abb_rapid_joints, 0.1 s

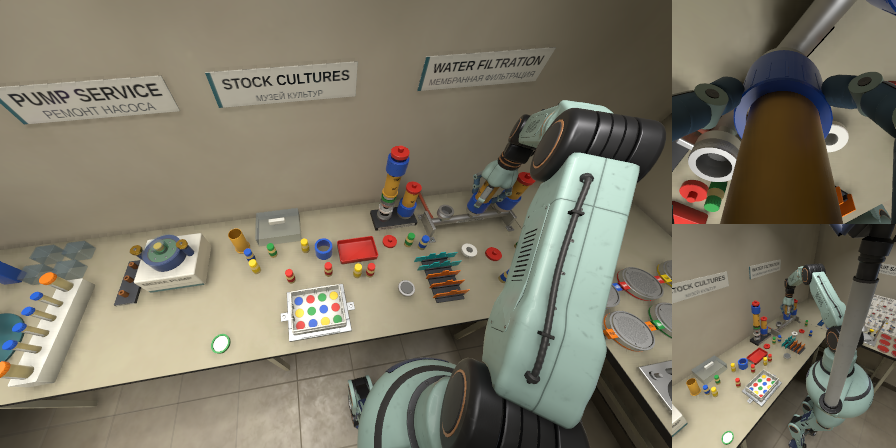R joints 35 52 66 4 57 133, 517 -368 141, 1 1 -100, -99 -17 -1, 54, tips 0 -35 146, 31 16 146, -31 17 146. Torso joints 307. Base. Head -9 54. Camera 42 199 770, 57 -9 -81, -15 -99 0
MoveAbsJ [35.2,52.4,66.0,4.4,57.1,132.8], vmax, fine, tool0;
g_MoveTo 53.9;
Set_thumb [0.0,-35.2,146.1];
Set_index [30.5,16.1,146.2];
Set_middle [-30.6,17.1,146.0];
Set_torso [307.0];
Set_base [0.0,0.0,0.0];
Set_head [-8.6,54.4];

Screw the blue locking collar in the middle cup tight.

MoveAbsJ [35.1,51.9,66.8,4.3,56.5,158.9], vmax, fine, tool0;
g_MoveTo 39.1;
Set_thumb [0.0,-23.6,142.5];
Set_index [13.0,9.3,140.4];
Set_middle [-17.2,9.2,141.0];
Set_base [0.0,-0.2,0.0];
